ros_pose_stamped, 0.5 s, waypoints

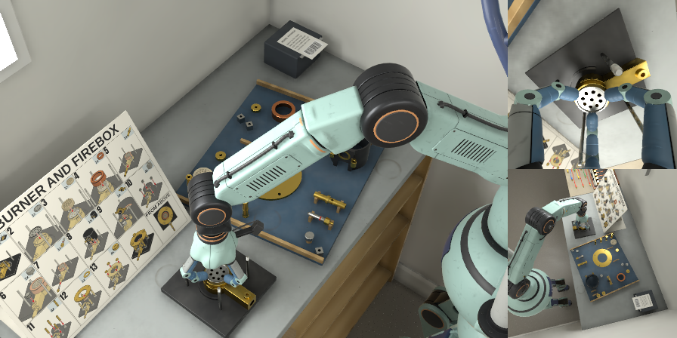R 424 422 53, -1 1 -100, -50 87 1, 41, tips 0 -30 134, 24 13 133, -24 13 133. Base. Camera -48 901 1229, 39 -49 -78, -79 -61 0
pose: {position: {x: 0.4244, y: 0.4216, z: 0.0528}, orientation: {x: 0.260, y: -0.966, z: -0.004, w: 0.005}}
gripper: {position: 0.0405}
thumb: {thumb_x: 0.0000, thumb_y: -0.0297, thumb_z: 0.1340}
index: {index_x: 0.0245, index_y: 0.0133, index_z: 0.1329}
middle: {middle_x: -0.0238, middle_y: 0.0134, middle_z: 0.1328}
base: {forward: 0.0000, left: 0.0000, turn_left: 0.000}

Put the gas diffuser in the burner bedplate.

pose: {position: {x: 0.4235, y: 0.4221, z: 0.0507}, orientation: {x: 0.260, y: -0.966, z: -0.005, w: 0.004}}
gripper: {position: 0.0261}
thumb: {thumb_x: 0.0000, thumb_y: -0.0216, thumb_z: 0.1305}
index: {index_x: 0.0141, index_y: 0.0067, index_z: 0.1275}
middle: {middle_x: -0.0127, middle_y: 0.0072, middle_z: 0.1262}
base: {forward: 0.0001, left: 0.0000, turn_left: 0.000}
